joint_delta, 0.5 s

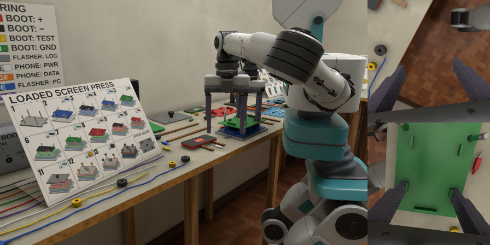R joints 98 49 -82 139 104 -95 30, 280 -162 64, 0 0 -100, 87 -49 0, 84. L joints 131 61 -108 127 -64 93 -18, 330 243 128, 0 0 -100, -99 -16 0, 89. Torso joints 281. Base. Camera 233 1056 390, 26 -92 -28, -96 -27 -1

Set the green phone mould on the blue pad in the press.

R478503483509465513502514 B500500500
